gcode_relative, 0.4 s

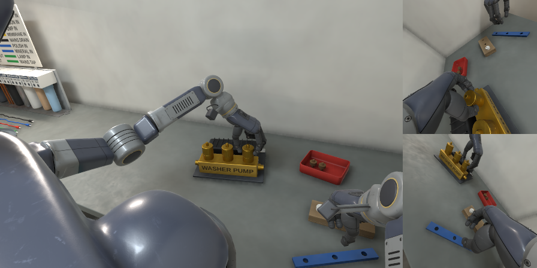R 448 -339 95, 0 0 -100, 84 54 0, 28, tips 15 26 125, 24 68 126, 7 69 126, -10 41 66, -22 39 59. L 639 -39 103, 0 0 -100, -29 96 0, 34, tips 16 -22 125, 24 -70 125, 7 -71 126, -10 -40 66, -21 -39 59. Base. Camera -1 -333 594, 69 51 -51, 54 -84 -11

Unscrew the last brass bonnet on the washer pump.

T2 G91 G1 X-0.4 Y0.2 Z0.0 A0.2 B-0.1 C30.0 S15.0
T2 M100 (thumb) 2.2 -25.8 -7.8
T2 M100 (index) -1.3 13.4 -3.3
T2 M100 (middle) -1.1 13.0 -4.6
T2 M100 (ring) 0.1 0.1 -4.2
T2 M100 (little) 0.2 0.0 -3.3
